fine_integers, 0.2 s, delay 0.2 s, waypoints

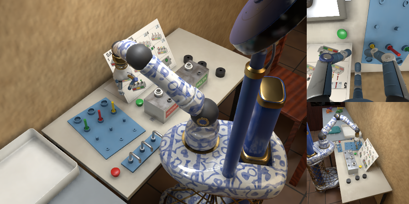R 462 -277 942, -1 0 -100, 89 46 -1, 38, tips 0 -27 147, 23 13 146, -23 14 147. Base. Camera 90 937 2153, 13 -68 -72, -99 -17 -1
46150,-27750,94236,-16341,-26802,98,3796,0,-2689,14665,2342,1330,14608,-2346,1359,14655,0,0,0

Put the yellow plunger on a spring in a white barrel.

51492,-23389,91436,-16320,-26811,-66,3799,0,-2698,14663,2504,1423,14607,-2355,1368,14650,10,4,1
